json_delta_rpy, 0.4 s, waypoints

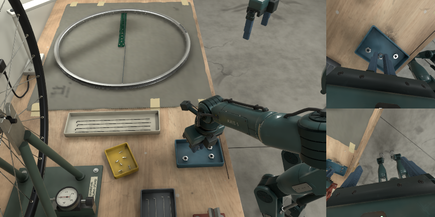R 412 64 263, 0 0 -100, 0 -100 0, 110. L 331 461 51, 16 -5 -99, -33 -95 -1, 17. Camera 52 930 796, 46 -51 -73, -74 -68 0

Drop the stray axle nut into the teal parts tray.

{"right": {"position": {"x": 0.1, "y": 0.1, "z": 0.0}}, "left": {"position": {"x": -2.1, "y": -5.1, "z": -5.2}, "rotation": {"roll": 0.0, "pitch": 0.1, "yaw": -1.0}, "grip": 0.08}}
